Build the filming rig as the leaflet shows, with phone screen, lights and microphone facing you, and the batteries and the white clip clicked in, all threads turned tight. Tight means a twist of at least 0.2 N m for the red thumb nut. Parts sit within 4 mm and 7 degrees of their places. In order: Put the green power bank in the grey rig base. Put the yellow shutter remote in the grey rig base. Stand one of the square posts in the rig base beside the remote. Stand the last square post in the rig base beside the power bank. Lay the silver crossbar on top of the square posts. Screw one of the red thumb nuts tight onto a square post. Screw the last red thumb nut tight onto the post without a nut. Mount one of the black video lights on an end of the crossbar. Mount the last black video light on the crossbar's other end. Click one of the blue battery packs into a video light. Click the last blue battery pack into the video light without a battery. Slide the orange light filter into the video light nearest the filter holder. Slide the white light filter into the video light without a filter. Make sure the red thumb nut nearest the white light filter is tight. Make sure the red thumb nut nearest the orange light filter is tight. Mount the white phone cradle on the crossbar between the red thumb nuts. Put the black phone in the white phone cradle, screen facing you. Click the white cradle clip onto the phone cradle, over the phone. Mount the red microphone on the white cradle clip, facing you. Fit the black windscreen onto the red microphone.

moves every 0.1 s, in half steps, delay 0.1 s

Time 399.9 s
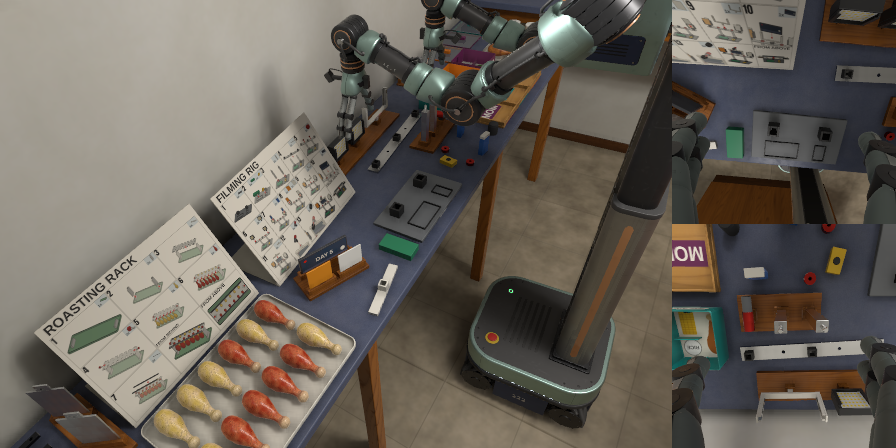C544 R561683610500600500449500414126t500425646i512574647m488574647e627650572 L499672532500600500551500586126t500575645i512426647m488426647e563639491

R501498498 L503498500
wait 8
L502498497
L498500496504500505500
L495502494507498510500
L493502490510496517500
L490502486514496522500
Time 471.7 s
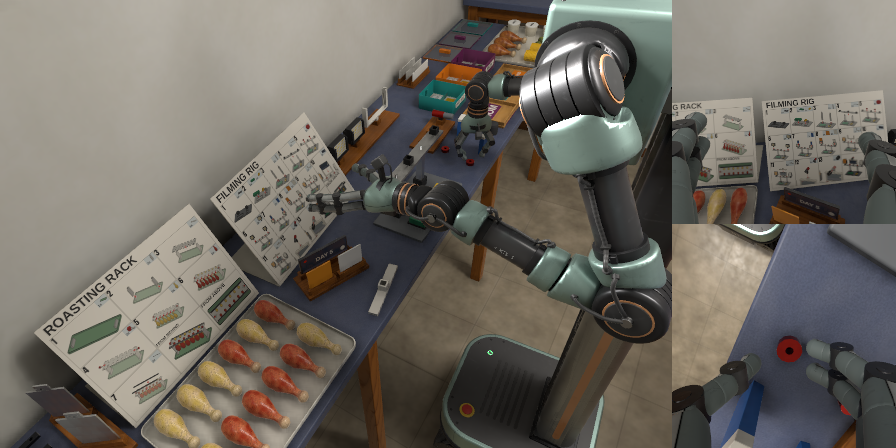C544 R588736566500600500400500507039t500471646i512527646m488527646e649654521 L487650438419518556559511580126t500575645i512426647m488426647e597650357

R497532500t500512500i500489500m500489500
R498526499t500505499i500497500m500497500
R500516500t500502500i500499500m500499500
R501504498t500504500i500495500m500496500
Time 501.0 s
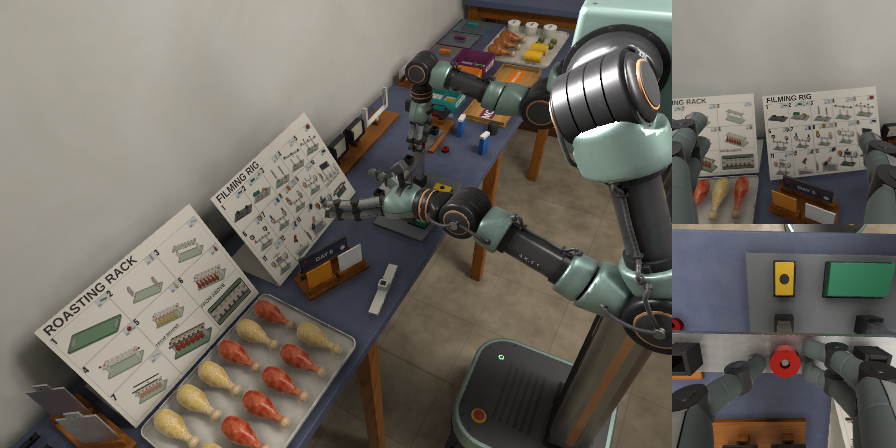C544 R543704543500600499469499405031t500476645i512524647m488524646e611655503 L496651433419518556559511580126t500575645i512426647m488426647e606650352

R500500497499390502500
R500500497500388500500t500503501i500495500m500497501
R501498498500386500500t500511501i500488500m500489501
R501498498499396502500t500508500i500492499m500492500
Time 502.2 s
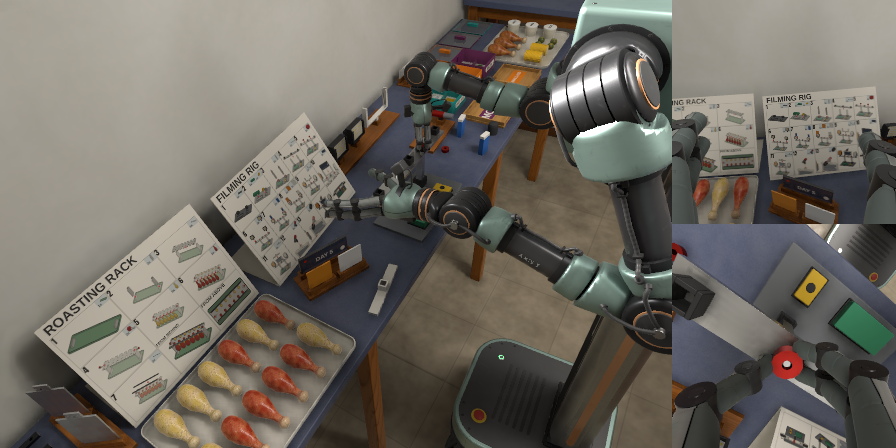C544 R543705543500600499489499401014t500484644i512515646m488515645e611655503 L496651433419518556559511580126t500575645i512426647m488426647e606650352

R506496499502610501500
R504496498500608500500
R504496498500610500500
R504496498501612498500
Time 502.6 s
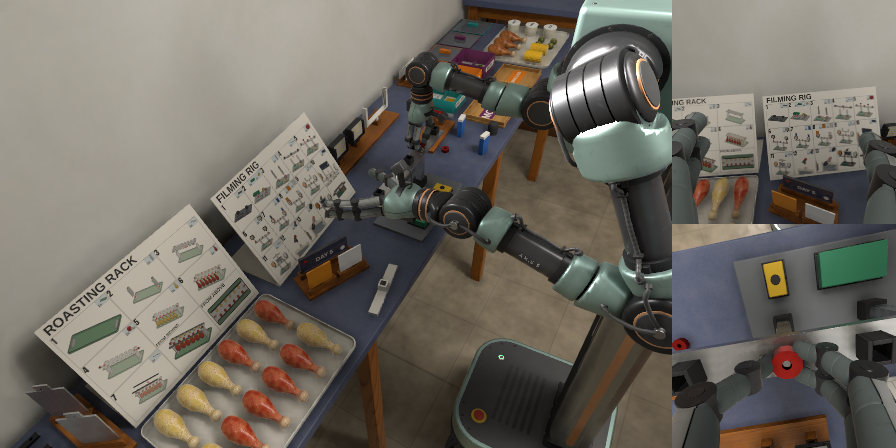C544 R543705543500600499420499440014t500484644i512515646m488515645e612655503 L496651433419518556559511580126t500575645i512426647m488426647e606650352

R504496498501610498500
R502496497500610500500
R502498497500608500500
R502498497500612500500
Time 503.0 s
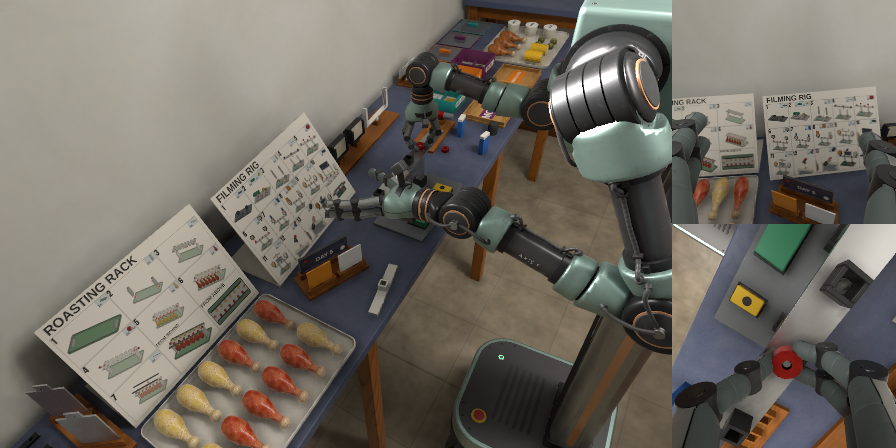C544 R543705543500600500401500517014t500484644i512515646m488515645e612656503 L496651433419518556559511580126t500575645i512426647m488426647e606650352

R502496497500610497500
R502496497500610497500
R502498497500610500500
R502498497500604500500
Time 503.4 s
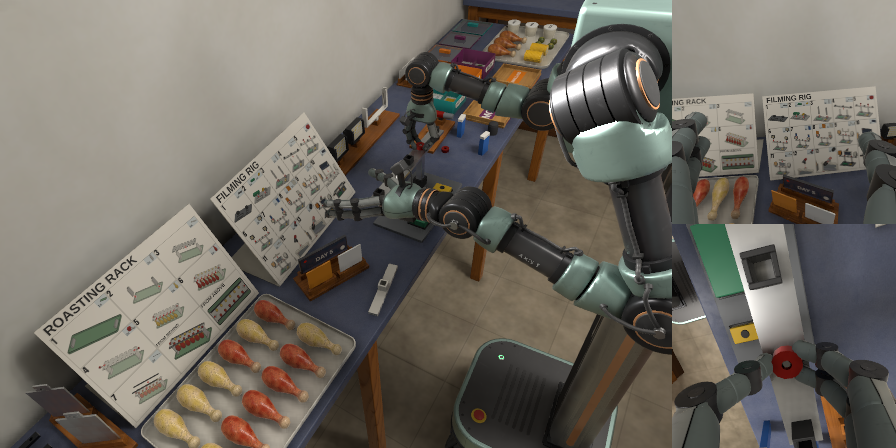C544 R543705542500600500444500583014t500484644i512515646m488515645e612656502 L496651433419518556559511580126t500575645i512426647m488426647e606650352

R502496497498564499500
R502496497500526497500
hold
R501496498500500500500
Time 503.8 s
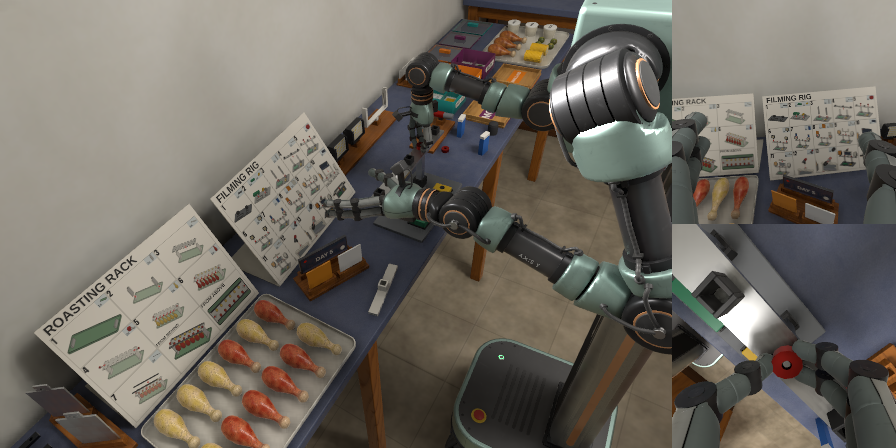C544 R543705542500600500470500595014t500484644i512515646m488515645e611656502 L496651433419518556559511580126t500575645i512426647m488426647e606650352

hold
hold
R502496497498524499500
R502498497498546499500
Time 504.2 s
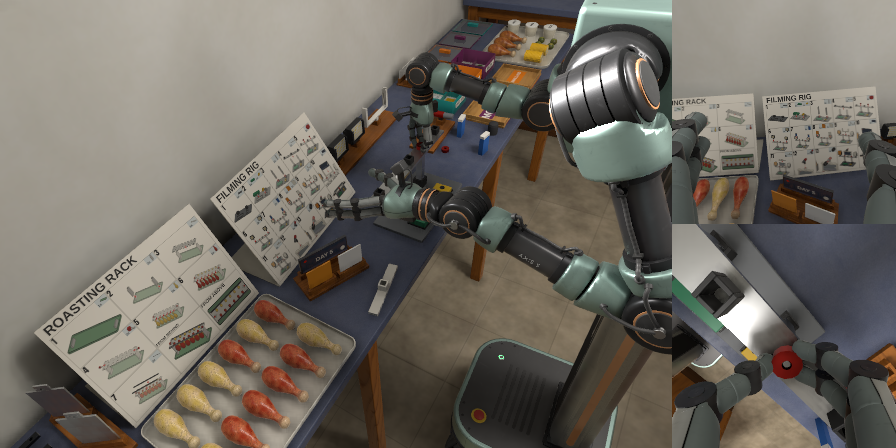C544 R543705542500600500476500597014t500484644i512515646m488515645e611656502 L496651433419518556559511580126t500575645i512426647m488426647e606650352

R501498498500556500500
R501496498500558500500
R502496497498556499500
R502496497498554499500
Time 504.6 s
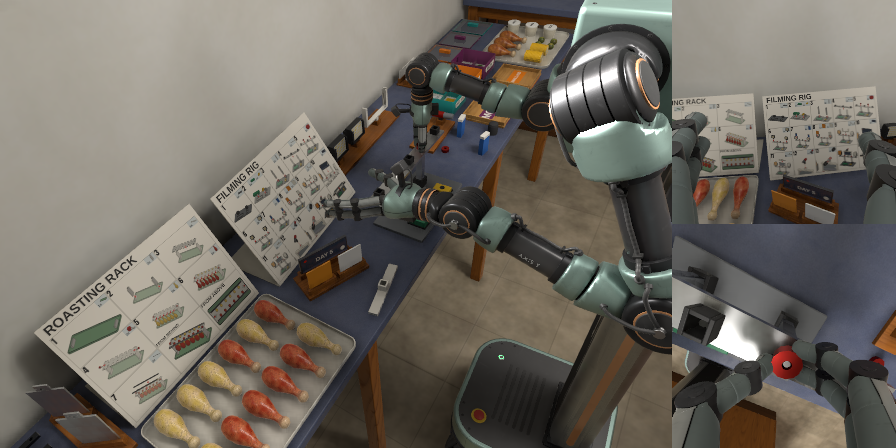C544 R543705542500600500517500599014t500485644i512515646m488516645e611656502 L496651433419518556559511580126t500575645i512426647m488426647e606650352

R501498498500534500500
R502498497500512500500
hold
hold
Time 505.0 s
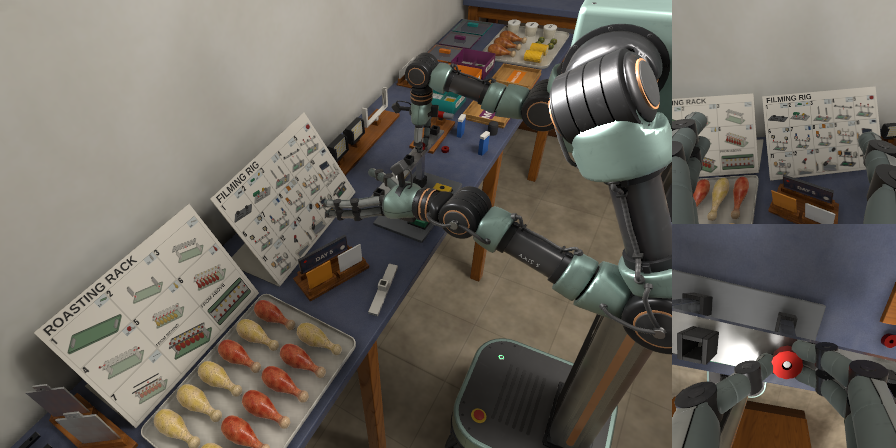C544 R543705542500600500531500595013t500485644i512515646m488516646e611656502 L496651433419518556559511580126t500575645i512426647m488426647e606650352

R501496498498518499500
R502496497498536499500
R502498497500542500500
R502498497500544500500
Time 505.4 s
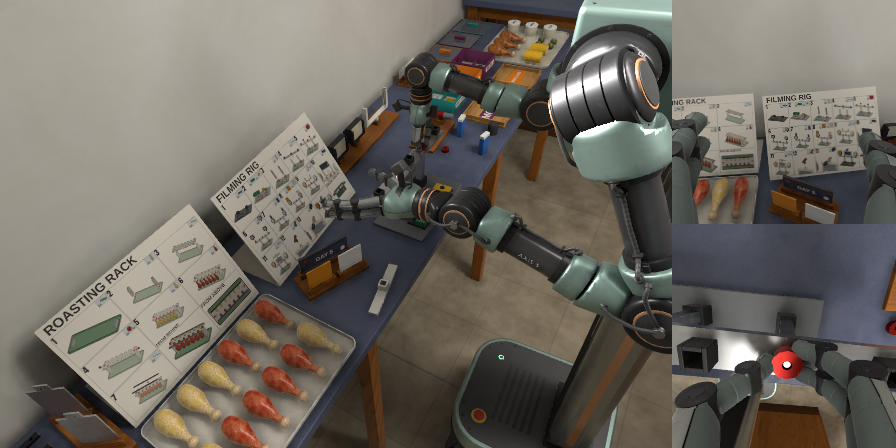C544 R543705542500600500549500587013t500485644i512515646m488516646e611655502 L496651433419518556559511580126t500575645i512426647m488426647e606650352

R502496497500544500500
R502496497500542500500t500533480i500471485m500472486
R502498497500528500500
hold
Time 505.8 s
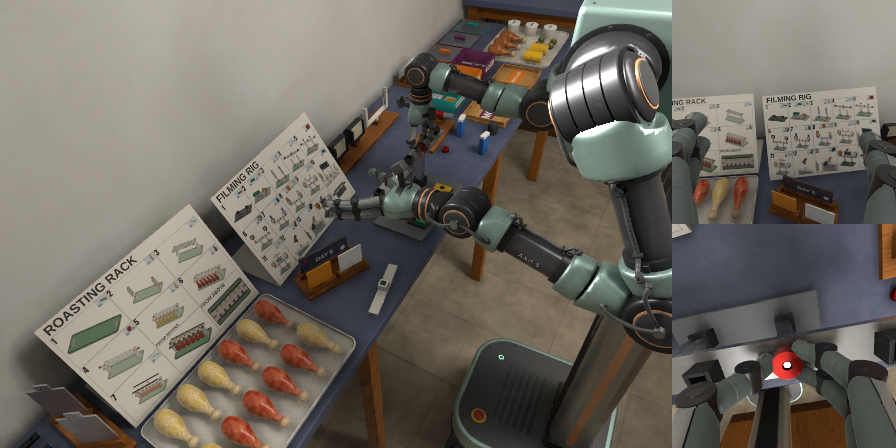C544 R543705542500600500570500571014t500485644i512514646m488516646e611655502 L496651433419518556559511580126t500575645i512426647m488426647e606650352

hold
R504498498t500526486i500478490m500478490
R503498500t500510496i500492497m500492497
Rt500499500i500501500m500501500
R503498500t500498500i500502500m500501500
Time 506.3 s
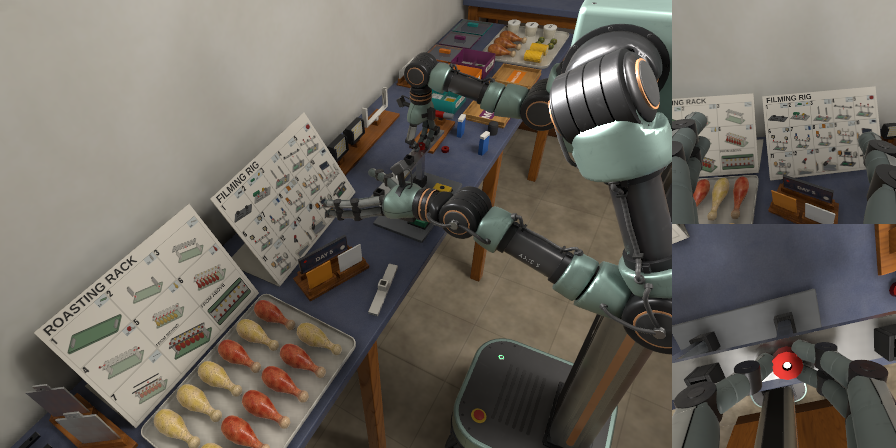C544 R543705542500600500571500571016t500483644i512515646m488518646e611655502 L496651433419518556559511580126t500575645i512426647m488426647e606650352

Rt500497500i500503500m500502500
R503496500t500497500i500504500m500503500
R503482500500498500500t500493500i500509500m500507500
R503468502500494500500t500494501i500509500
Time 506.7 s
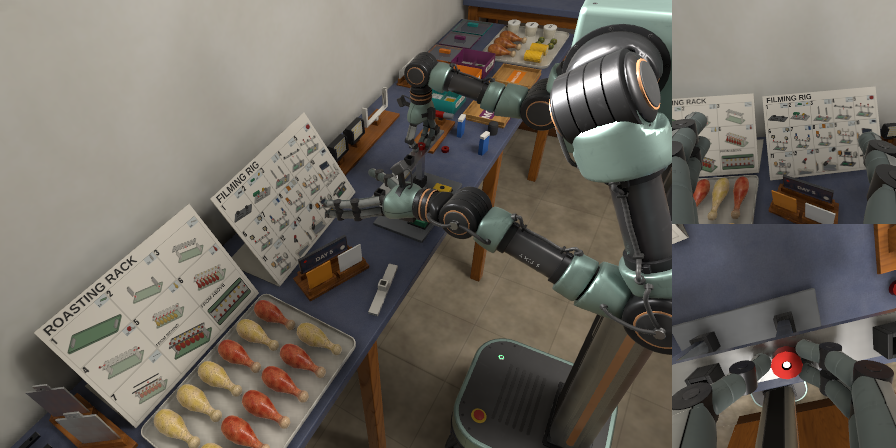C544 R543703542500600500571500571026t500478645i512521646m488522646e611655502 L496651433419518556559511580126t500575645i512426647m488426647e606650352

R514464515500482500500i500506500m500504500
R526470528500466500500t500496500i500504500m500503500
R537476541502452501500t500497500
R541480549502446501500i500501500
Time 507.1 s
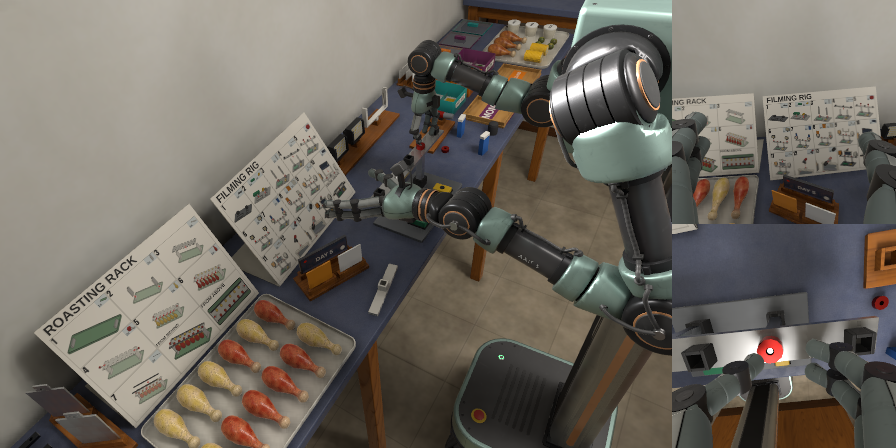C544 R547697548500600501553499585037t500473645i512527646m488527646e614655508 L496651433419518556559511580126t500575645i512426647m488426647e606650352

R541486549502444501500
R538492544503442500500
R536496540503440500500
R532500538501440498500
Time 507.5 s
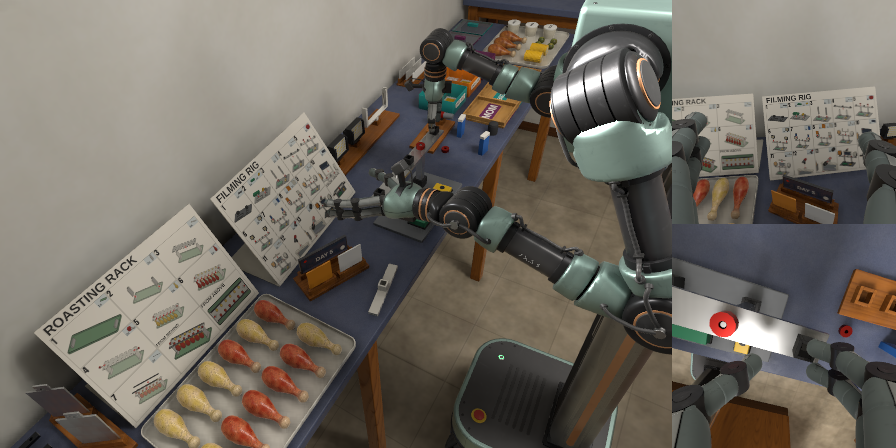C544 R555695558499600502512498599038t500472645i512528646m488527646e622654516 L496651433419518556559511580126t500575645i512426647m488426647e606650352

R530506534501442498500
R529510532501442498500
R528512530500442500500
R525514527500442500500
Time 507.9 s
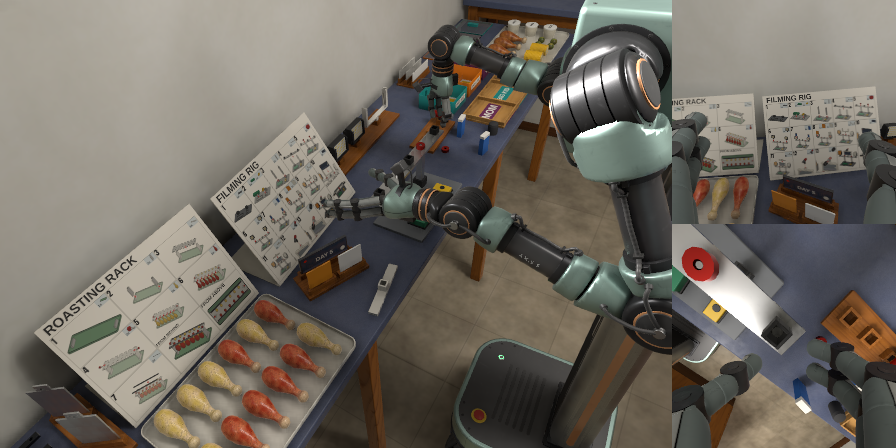C544 R561698565499600502469498595038t500472645i512528646m488527646e628653522 L496651433419518556559511580126t500575645i512426647m488426647e606650352

R523518526501442498500
R523522523501442498500
R522524521501442498500
R522526521500442500500
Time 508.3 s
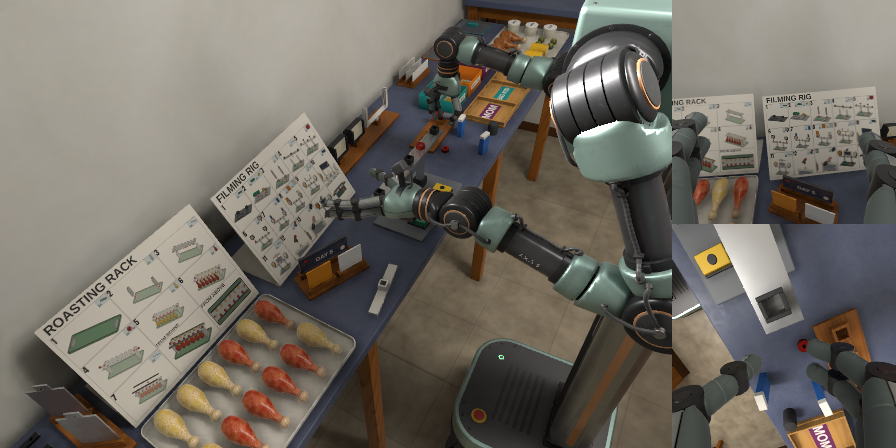C544 R566702571500600502432498574038t500472645i512528646m488527646e632652525 L496651433419518556559511580126t500575645i512426647m488426647e606650352

R521528519500440500500
R522528518501442498500
R518530515501444498500
R517530514498446499500
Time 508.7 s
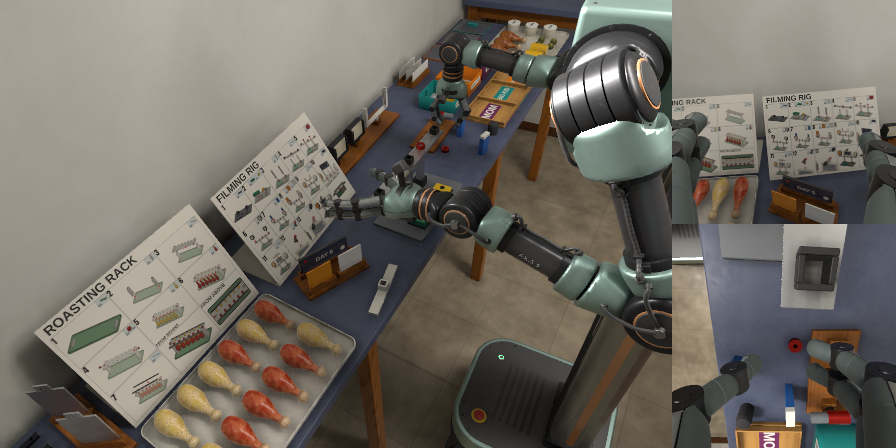C544 R570709575499600502408499539038t500472645i512528646m488527646e634651527 L496651433419518556559511580126t500575645i512426647m488426647e606650352

R515526510498454499500
R511520508500466500500
R508512503500480500500
hold
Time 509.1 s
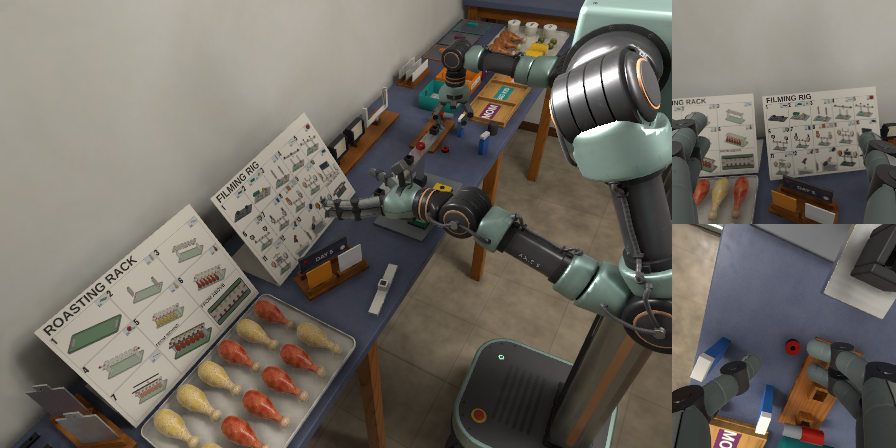C544 R572714577500600501401499513038t500472645i512528646m488527646e635651528 L496651433419518556559511580126t500575645i512426647m488426647e606650352

hold
hold
hold
R500496497
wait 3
B504500500
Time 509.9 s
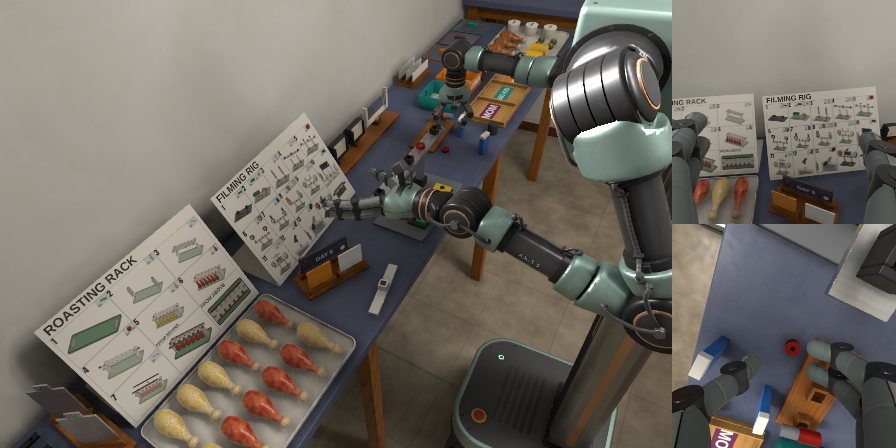C544 R572714577500600501401500513038t500472645i512528646m488527646e635651528 L496651433419518556559511580126t500575645i512426647m488426647e606650352

B514500500
B524500500
B526501500
B518501500
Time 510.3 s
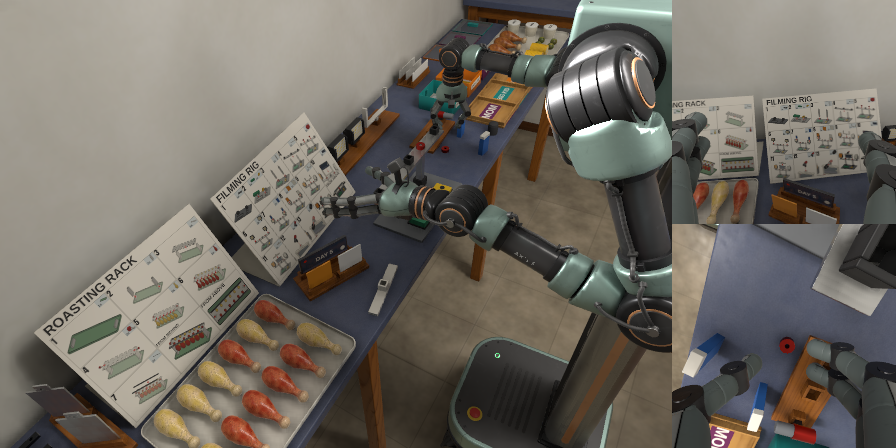C544 R567713580499600501401499513038t500472645i512528646m488527646e628651531 L492650436419518556558511580126t500575645i512426647m488426647e599650356

hold
R510492493502500501500
hold
hold
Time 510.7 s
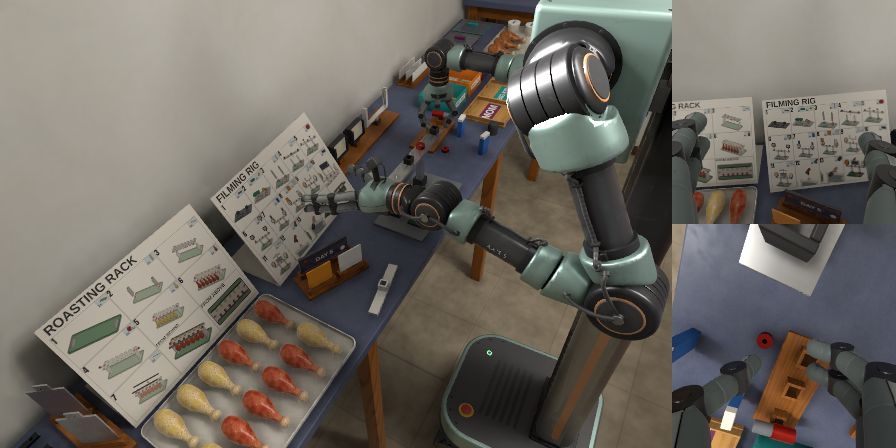C544 R563714582500600501401500513038t500472645i512528646m488527646e627651532 L487651438419518556559511580126t500575645i512426647m488426647e598649356

hold
hold
hold
hold
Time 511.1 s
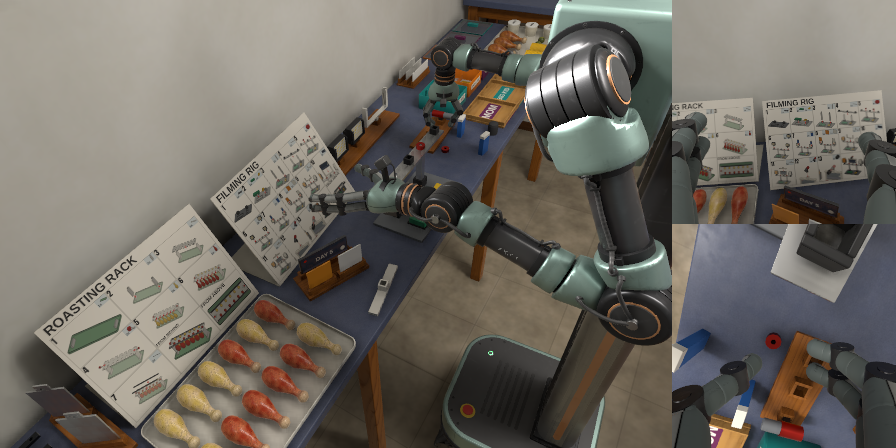C544 R564714582500600501401499513038t500472645i512528646m488527646e627651532 L488651438419518556559511580126t500575645i512426647m488426647e597650357

hold
R513508499502484501500
R515524506500466500500
R515536510500454500500
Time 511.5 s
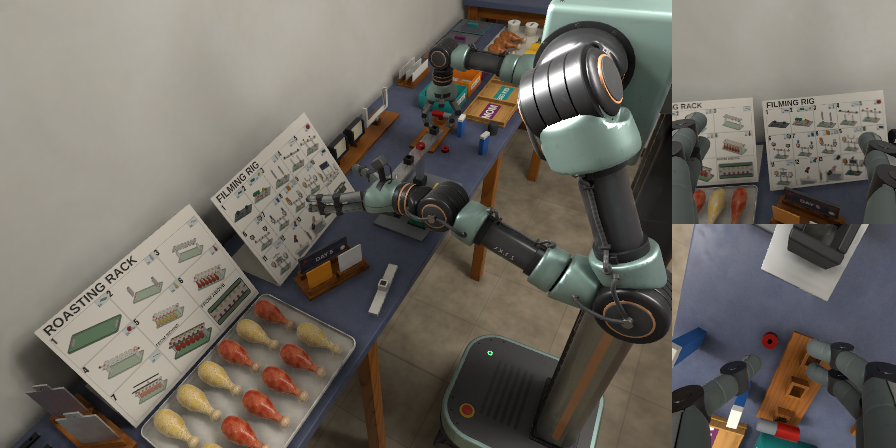C544 R565716582499600502400499505038t500472645i512528646m488527646e627651532 L488650438419518556559511580126t500575645i512426647m488426647e598650357

R514538512500448500500
R516538509500442500500
R517534507502440501500
R517532507503440500500
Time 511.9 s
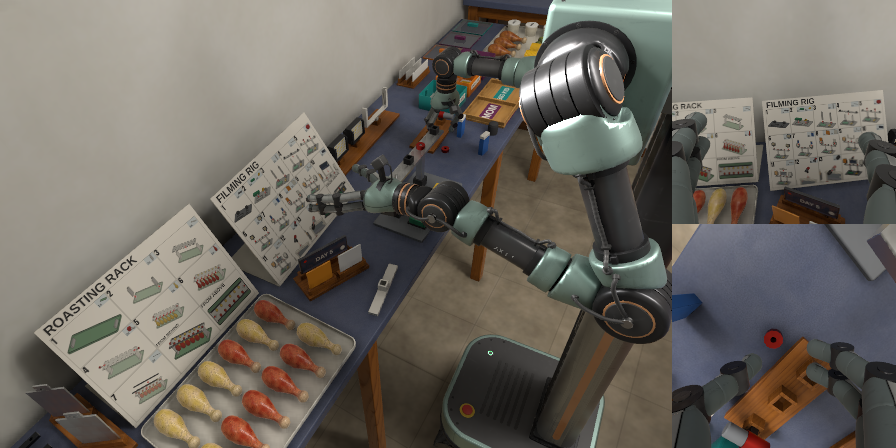C544 R567724585499600501406499466038t500472645i512528646m488527646e627651532 L487651438419518556559511580126t500575645i512426647m488426647e597650357

R515532506501440498500
R512530504498444499500
R509528504498450499500
R505522503500460500500
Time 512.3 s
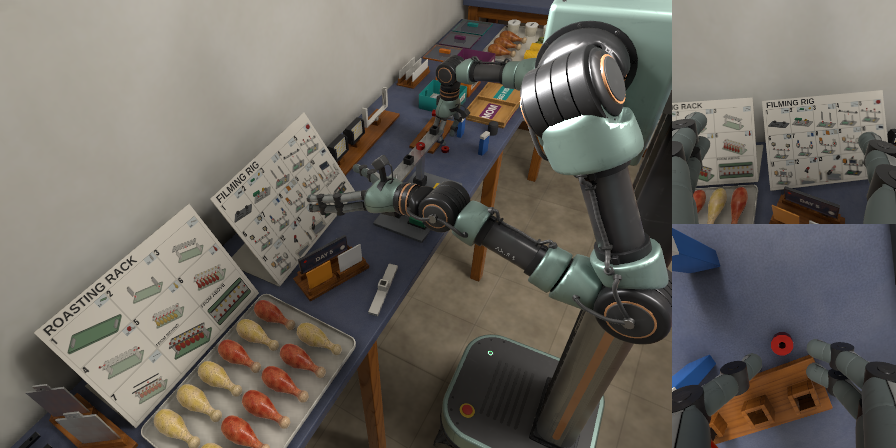C544 R571731586499600500429500430038t500472645i512528646m488527646e625650533 L488651438419518556559511580126t500575645i512426647m488426647e597650357

R504516501500472500500
R504506498500486500500
hold
hold
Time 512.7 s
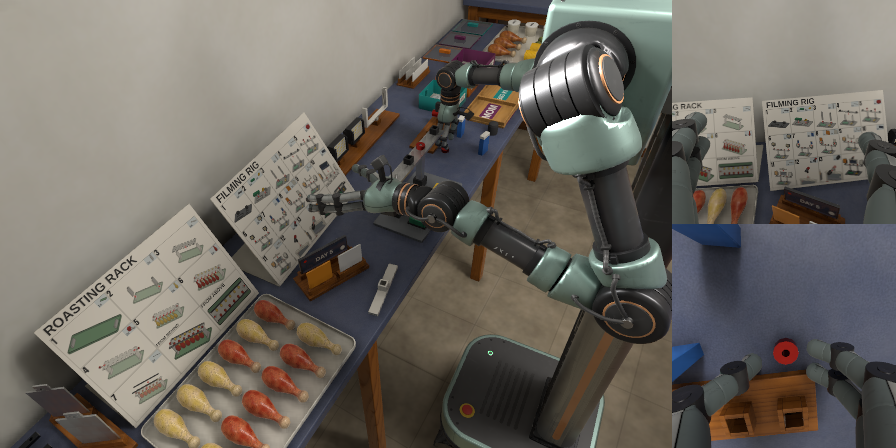C544 R571734587500600500442499419038t500472645i512528646m488527646e624650533 L488651438419518556559511580126t500575645i512426647m488426647e597650357

hold
R499516502501500498500
R495534504t500503500i500497500m500496500
R494534501t500511500i500489500m500489500
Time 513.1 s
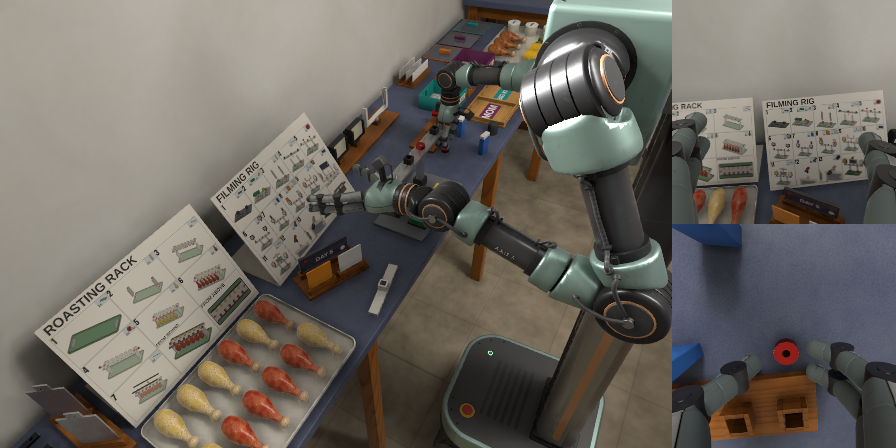C544 R571737587500600500442500419038t500472645i512528646m488527646e620650533 L488651438419518556559511580126t500575645i512426647m488426647e597650357

R498526499i500489500
Rt500505499i500496499m500496499
R501502498t500502500i500498500m500498500
Rt500506498i500495499m500495499
